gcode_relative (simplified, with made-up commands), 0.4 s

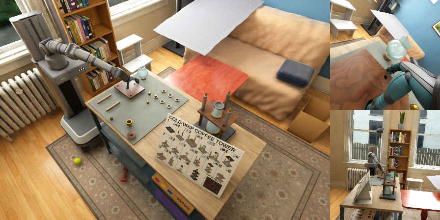R 527 330 34, 0 -1 -100, 0 100 -1, 81, tips 13 -11 103, 17 89 104, 3 90 105. Base. Camera 1528 -315 1063, -46 47 -75, 72 70 -1

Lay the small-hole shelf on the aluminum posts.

G91 G1 X0.0 Y0.0 Z0.0 A0.0 B0.0 C0.0 S61.1
M100 (thumb) -0.1 6.9 1.0
M100 (index) 0.0 -4.2 1.0
M100 (middle) 0.0 -8.0 -0.1
